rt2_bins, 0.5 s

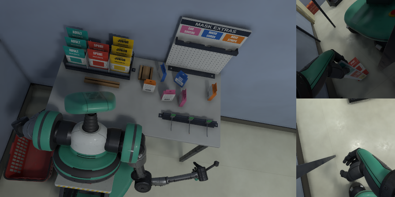R 145 -637 549, 62 24 -75, -51 -61 -61, 24, tips 15 27 124, 20 67 126, 4 66 126, -13 67 122, -27 69 109. L 410 199 309, -5 15 -99, 19 97 13, 0, tips 15 -40 124, 21 -54 125, 5 -52 125, -13 -49 121, -28 -52 110. Base. Camera -126 -170 2043, 41 -7 -91, 12 -98 13

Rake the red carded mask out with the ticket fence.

0 129 166 93 151 121 146 171 128 125 128 128 131 128 128 131 128 128 131 128 128 131 128 130 135 161 116 129 128 255 128 128 128 128 128 128 128 128 128 128 128 128 128 128 128 128 128 128
